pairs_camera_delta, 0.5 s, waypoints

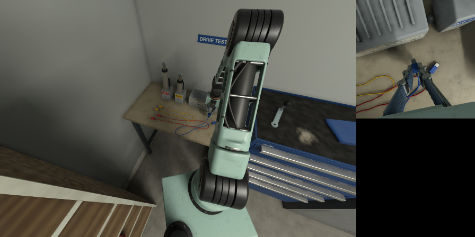R 224 -33 852, 3 55 84, 93 28 -22, 15. Camera 713, 0 -61 -79

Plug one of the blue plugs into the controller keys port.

position x=+10 y=-8 z=+6 rotation rx=+0.4 ry=+0.2 rz=+0.0 grip=-15
